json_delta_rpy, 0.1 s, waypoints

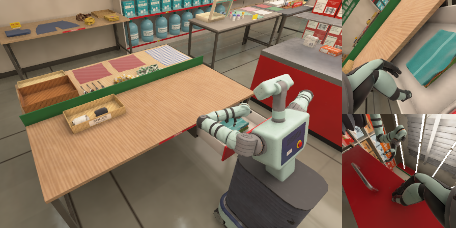R 300 -323 671, 63 48 -61, 49 37 79, 0, tips 12 33 105, 18 40 105, 4 39 104. L 422 -55 796, -10 0 -100, -100 1 10, 48, tips 13 -9 104, 17 -70 105, 4 -69 106. Base. Camera -220 959 1814, 62 -45 -64, -59 -81 0

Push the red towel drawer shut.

{"right": {"position": {"x": 24.9, "y": 2.0, "z": 0.8}, "rotation": {"roll": 0.1, "pitch": -0.3, "yaw": -3.4}, "thumb": {"thumb_x": 0.2, "thumb_y": 3.9, "thumb_z": -1.2}, "index": {"index_x": 0.0, "index_y": -0.1, "index_z": -0.3}, "middle": {"middle_x": -0.1, "middle_y": 1.2, "middle_z": 0.6}}, "left": {"position": {"x": 0.0, "y": 0.8, "z": -0.2}, "rotation": {"roll": 0.2, "pitch": 0.4, "yaw": 0.1}, "thumb": {"thumb_x": 0.1, "thumb_y": 0.1, "thumb_z": 0.0}, "index": {"index_x": 0.5, "index_y": 0.6, "index_z": 0.5}, "middle": {"middle_x": 0.0, "middle_y": -0.1, "middle_z": 0.0}}, "base": {"forward": 0.0, "left": 0.1, "turn_left": 0.0}}
